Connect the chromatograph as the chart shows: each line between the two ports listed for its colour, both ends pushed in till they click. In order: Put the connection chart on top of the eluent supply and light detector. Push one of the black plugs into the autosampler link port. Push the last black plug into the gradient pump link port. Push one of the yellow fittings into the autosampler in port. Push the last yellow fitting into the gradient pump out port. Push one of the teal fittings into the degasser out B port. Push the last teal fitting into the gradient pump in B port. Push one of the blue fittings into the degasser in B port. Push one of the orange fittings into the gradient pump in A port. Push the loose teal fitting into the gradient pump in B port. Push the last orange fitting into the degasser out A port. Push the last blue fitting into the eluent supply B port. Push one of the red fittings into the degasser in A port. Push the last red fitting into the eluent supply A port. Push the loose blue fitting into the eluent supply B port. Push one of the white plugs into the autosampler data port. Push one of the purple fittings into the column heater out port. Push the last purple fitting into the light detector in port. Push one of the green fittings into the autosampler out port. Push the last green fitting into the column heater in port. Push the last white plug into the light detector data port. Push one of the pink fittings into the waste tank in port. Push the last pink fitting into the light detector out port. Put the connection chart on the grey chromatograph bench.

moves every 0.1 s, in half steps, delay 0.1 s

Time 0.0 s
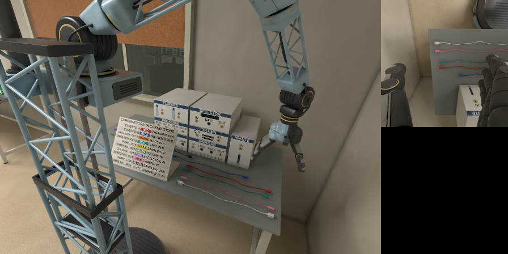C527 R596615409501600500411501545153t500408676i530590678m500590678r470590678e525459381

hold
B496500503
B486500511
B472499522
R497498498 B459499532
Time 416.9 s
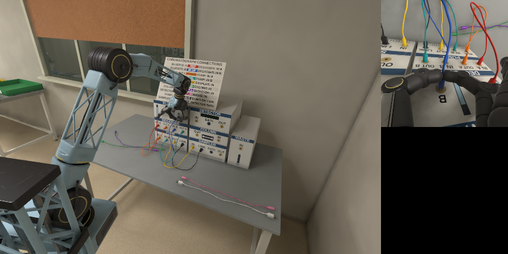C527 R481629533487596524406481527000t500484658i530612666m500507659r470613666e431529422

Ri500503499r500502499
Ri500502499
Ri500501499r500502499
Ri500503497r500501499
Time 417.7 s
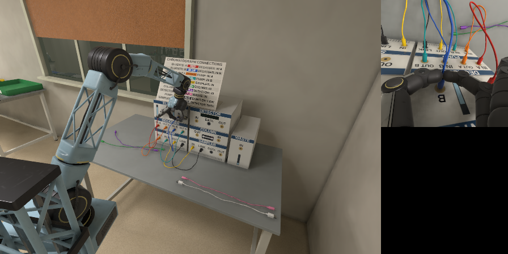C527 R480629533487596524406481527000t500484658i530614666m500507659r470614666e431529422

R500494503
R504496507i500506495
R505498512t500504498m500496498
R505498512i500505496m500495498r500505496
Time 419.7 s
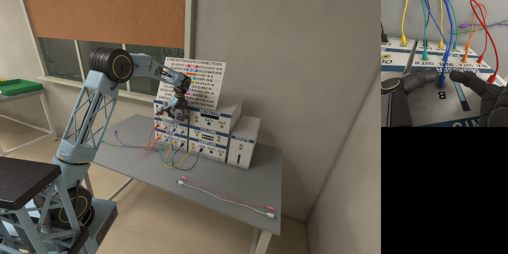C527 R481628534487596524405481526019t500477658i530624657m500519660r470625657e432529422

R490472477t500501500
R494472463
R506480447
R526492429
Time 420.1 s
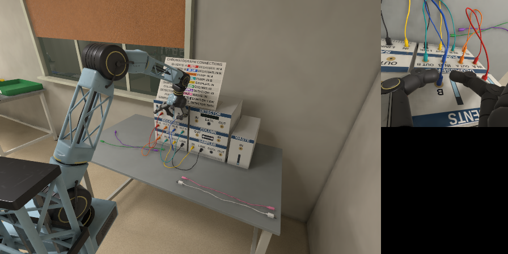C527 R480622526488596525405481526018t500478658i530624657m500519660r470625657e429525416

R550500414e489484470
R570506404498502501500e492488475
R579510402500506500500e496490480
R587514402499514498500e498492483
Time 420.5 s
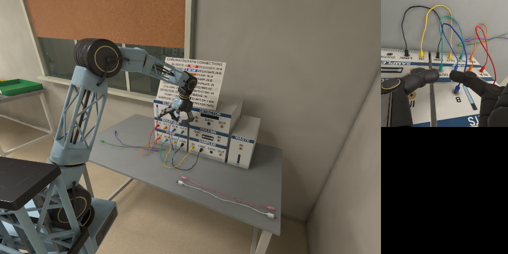C527 R493624507488596525406481528018t500478658i530624657m500519660r470625657e427521409

R586516406500522497500e498494486
R585518409500528497500e499496487
R587520408500532497500e502498490
R590520411502536496500e503500495
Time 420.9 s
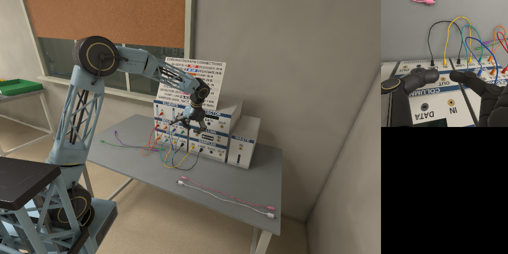C527 R512627487494596528413481545018t500478658i530624657m500519660r470625657e427521406

R588522412502540496500e507500496
R586524414500542494500e508502501
R589526414500544494500e511504504
R589526417501546492500e513508512
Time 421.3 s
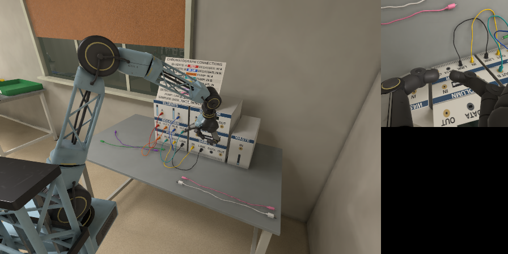C527 R531632469505595529430483569018t500478658i530624657m500519660r470625657e430521406

R589528417501548492500e518510514
R586530416499548493500e523516523
R591532415499548493500e528522529
R593536415498550491500e533528538
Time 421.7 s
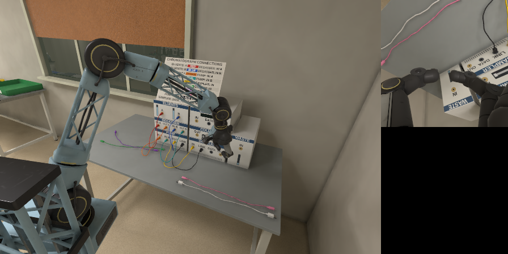C527 R551639450519595525458485589018t500478658i530624657m500519660r470625657e435525411

R590538418498550491500e538532544
R586540422496546493500e539542556
R578540429496542493500e541548559
R575542437498538494500e544552557
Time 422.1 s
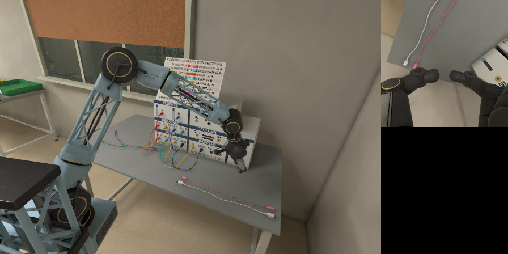C527 R569647433530594515490487599018t500478658i530624657m500519660r470625657e444533421

R569540439498536494500e546558561
R565544443496532495500e544566562
R558544451496528495500e544570560
R557546453498526494500e544576560
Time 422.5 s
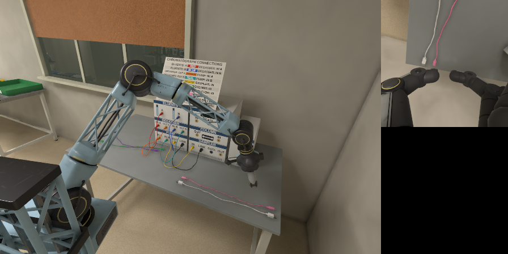C527 R584656421535594506513489598018t500478658i530624657m500519660r470625657e454547433

R552550457498524494500e545578554
R547554459496522495500e545584551
R544556462497520497500e543594555
R536564468497518497500e540602555
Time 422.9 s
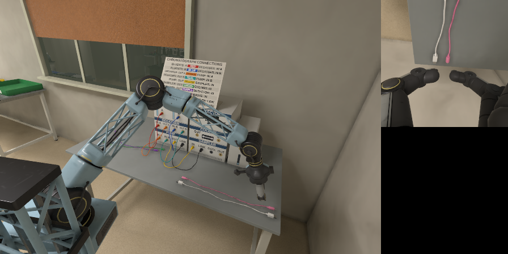C527 R594667411537593498530490595018t500478658i530624657m500519660r470625657e464565445

R530568476497516497500e535600549
R518560484497512497500e523576536
R509544492499508498500e511552525
R502522499e505528514
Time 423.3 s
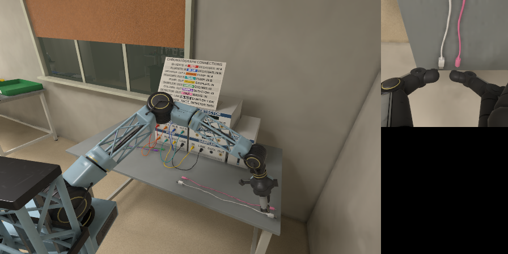C527 R599679407537593494538491592018t500478658i530624657m500519660r470625657e470582452

Re498510507
hold
hold
R505518496
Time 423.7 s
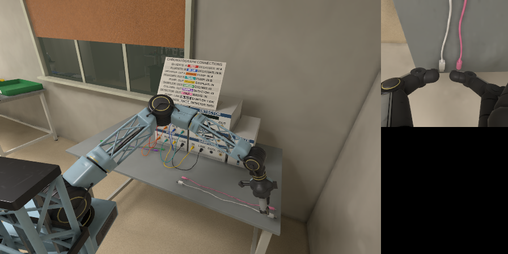C527 R599680408537593493539491592018t500478658i530624657m500519660r470625657e470583453

R509536495499502498500e512536511
R510548494e513562524
R507548496e511568525
R505538496e508546515
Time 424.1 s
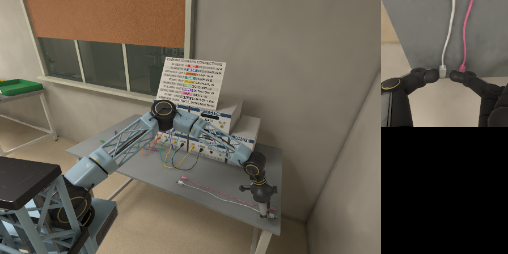C527 R601689407538592492540491591018t500478658i530624657m500519660r470625657e473593456

R502528499
R500514500
hold
hold
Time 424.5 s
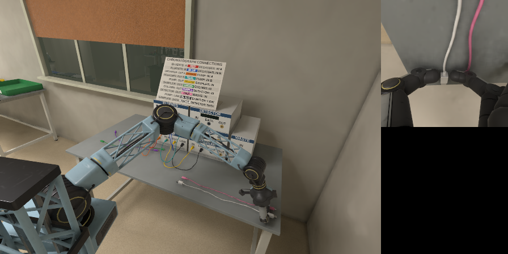C527 R601692406538592492539492592017t500479657i530624657m500519660r470625657e474596457

hold
Rt500501501m500496500
R497506503t500503501m500495500
Rm500495500
Rt500503501m500495500
R500506503t500502501m500495500
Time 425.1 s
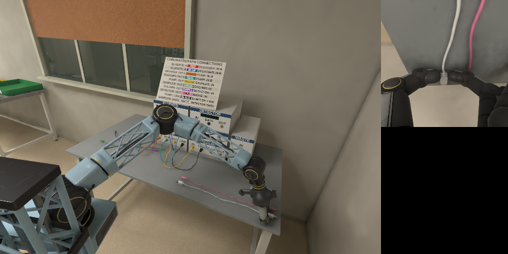C527 R601692406538592492539492592010t500482656i530624657m500515660r470625657e473596457

Rt500500501i500500501m500496498r500499500
Rt500506497i500498502m500487492r500495504
Rt500511493i500493506m500479485r500493506
Rt500514492i500493506m500476483r500492506
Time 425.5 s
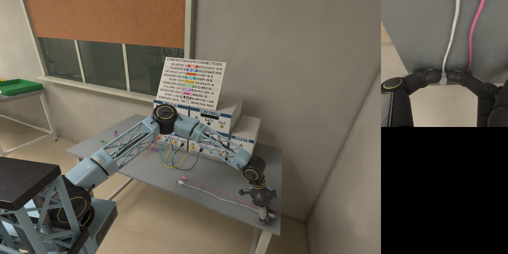C527 R601692406538592492539492592008t500482656i530623658m500513660r470622659e473596457

Rt500515492i500492506m500474482r500492506
R500502503i500492506r500492506
R500494503i500492506r500492505
R500486500i500492506r500492505
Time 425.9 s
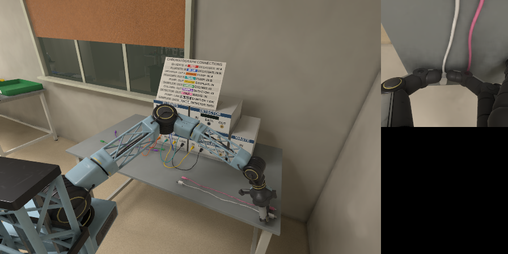C527 R601692407538592493539491591008t500482657i530617663m500513661r470612667e473595457

R499480498i500492505r500492505
R500476500i500492505m500477484r500492505
R500472500t500511494i500492505m500482489r500492504
R500466500t500508496i500492505m500487492r500491504e491490502
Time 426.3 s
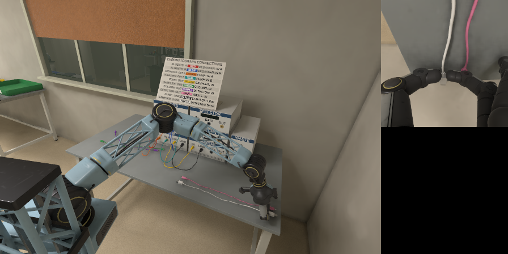C527 R601688407538592493539491591007t500482657i530607670m500513660r470602673e472593456

R500462500t500507496i500492505m500488493r500492504e491490502
R498468501i500492504
Rr500498501
hold
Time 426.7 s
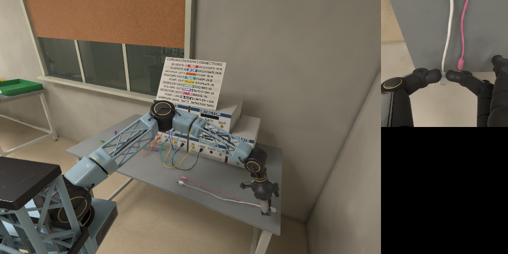C527 R600681406538592493539491591007t500482657i530598675m500513661r470593677e471591456

Ri500497501r500501499
hold
R500506500
R500522500
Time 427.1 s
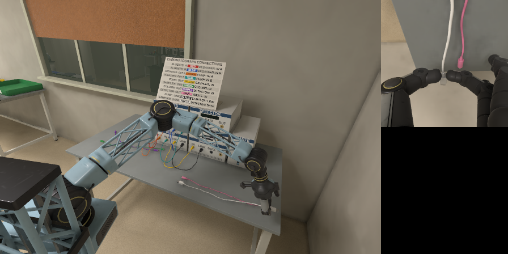C527 R600681406538592493539491591008t500482657i530594677m500513661r470594676e471591456

R500536500
R500540500
R500536500e504518505
R499528498e502520506
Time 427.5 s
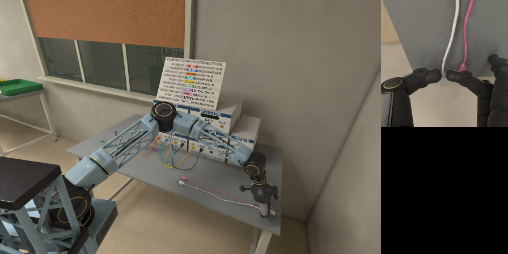C527 R601688407538592493540491591008t500482657i530594676m500513661r470594676e473594457

R498522501t500508495i500499501m500487492e502518506
R500518503t500510494m500484490e500514506
Rt500511494m500482489e497512508
R501514504493500501500t500513493m500479487
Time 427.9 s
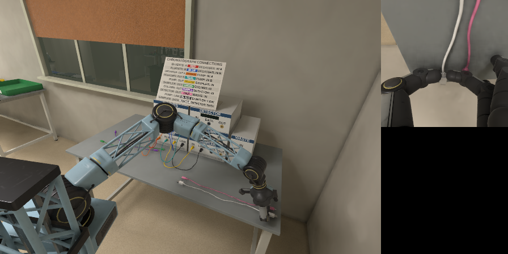C527 R601690406539592496539488591007t500482657i530598675m500513661r470594676e474593455

Rt500514491m500477485
Rt500516490m500475483
R500512506t500508495i500498501m500486492
R498512507t500499500i500501500m500499500
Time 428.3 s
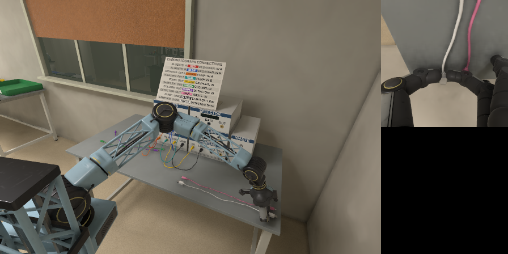C527 R601690406539592496539487591007t500482658i530598675m500513661r470594676e474593455

R498514507i500501500m500501500
R498518507i500501500
R498520507t500498500i500499501m500502500
Ri500500499m500502500r500502499
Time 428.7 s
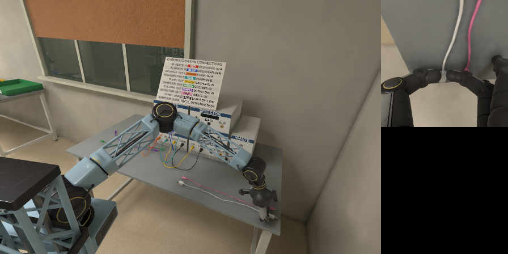C527 R600690406539592496540487591009t500482657i530600674m500513661r470594676e474593455

Rt500496500i500499500m500504500
Rt500498500
hold
hold
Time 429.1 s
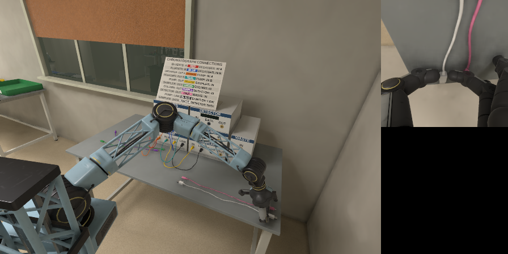C527 R600691406540592497540486591015t500479657i530601673m500517661r470596675e474593455

Ri500498502
R500506506t500498500i500501500m500503499r500507497
R501492502i500506497r500515492
R502486499490504504500t500499501i500514492r500517490
R502488499491510502500i500524483r500516489
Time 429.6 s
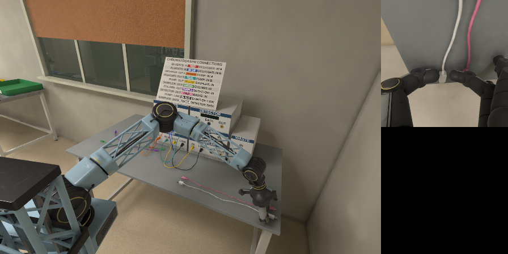C527 R600690406539592495540488591019t500478657i530605671m500520660r470606670e473593456

R503496500496512501500i500514489r500513491
R503504497i500508493r500509493
R502508496r500506495e502518506
R500512500r500504497e501518507
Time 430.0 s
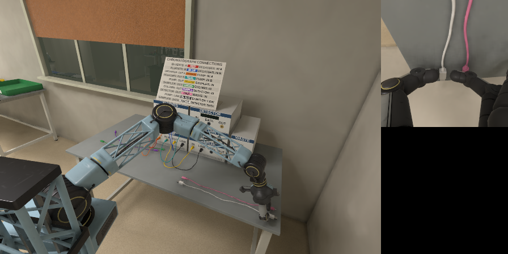C527 R601689405537592491546491588020t500477658i530623658m500520660r470621660e473596457

R498516501i500501499e503512503
R498516501e501506502
R500512500e503506500
Re500502500
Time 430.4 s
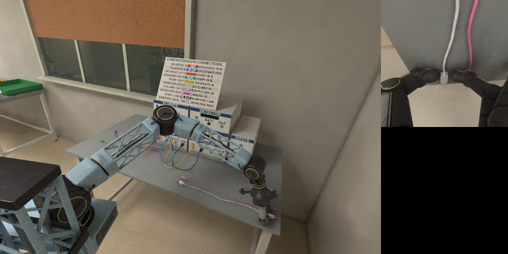C527 R601692405537592490546491589019t500478658i530624657m500520660r470625657e473598458

R500508503500500500500
hold
hold
Rt500502501m500496500
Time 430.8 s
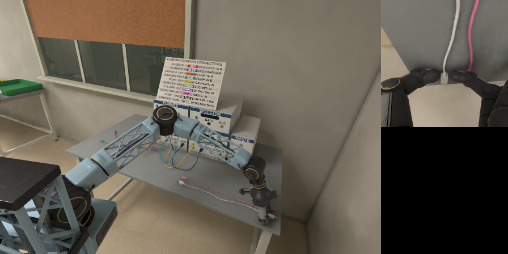C527 R601692405537592490546492589019t500478657i530624657m500520660r470625657e473598458

Rt500504501m500495500
Rm500495500
Rt500503501m500495500
Rt500502501m500495500
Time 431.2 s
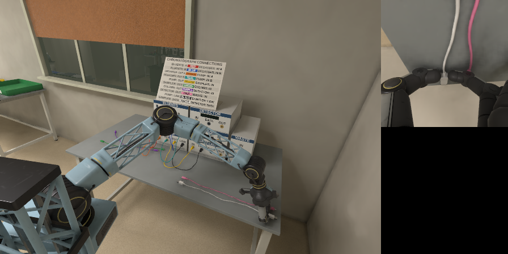C527 R601692405537592490546492589010t500482657i530624657m500515660r470625657e473598458

Rt500502501m500495500
Rt500498500m500499499
Rt500504498i500497503m500490494r500498502
Rt500510494i500493506m500481487r500494505
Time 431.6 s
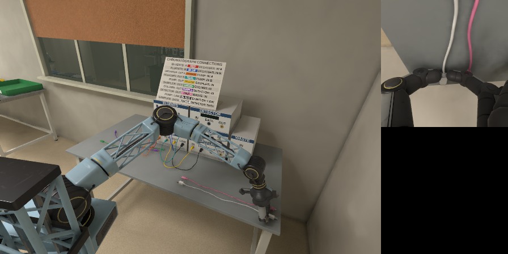C527 R601692405537592490546491589008t500482657i530624657m500513660r470624657e473598458

Rt500514492i500493506m500475483r500491508
Ri500492506r500492507
Rt500516492i500492506m500474483r500492506
Ri500492506r500492505
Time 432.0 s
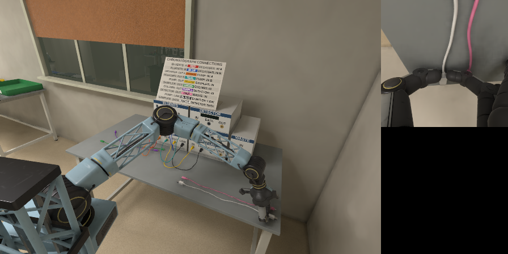C527 R601692406537592490546491589008t500482657i530618662m500513661r470614666e473598458

Ri500492506m500474482
R500502500
R500496500i500492506r500503498
R499488498
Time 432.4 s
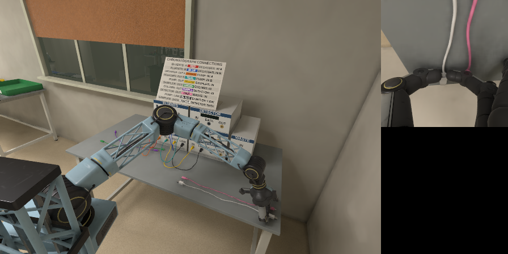C527 R601691406538592491546490589007t500483658i530615665m500513661r470604673e473597458

R499482498i500492505
R500476500t500514491i500492505m500476483r500504498
R500472500t500511493i500492505m500481488r500502499
R500466500t500508495i500492505m500487491r500500499
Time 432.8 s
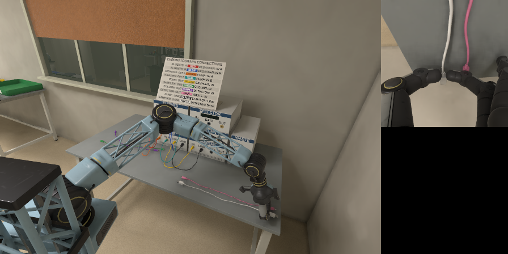C527 R601687406537592490546491589007t500482658i530605672m500512661r470606671e472595457

R500462500t500507495m500488492r500500499e493488501
R500468500i500497501r500499500
R500484500r500494503
hold
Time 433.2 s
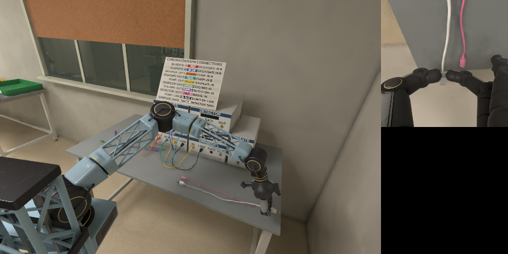C527 R601681405537592490546491589007t500482658i530599675m500512661r470604672e471592457

Ri500498501r500494503
Ri500497501r500496502
Re498508504
Ri500497501r500497501e498518510
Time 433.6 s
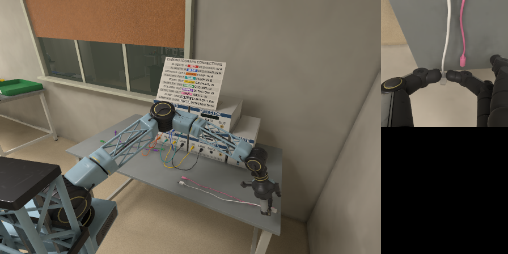C527 R601681405537592490546491589007t500482658i530596676m500512661r470597675e471593457

Re499530514
Re502536514
Re499534514
R500508500501500502500
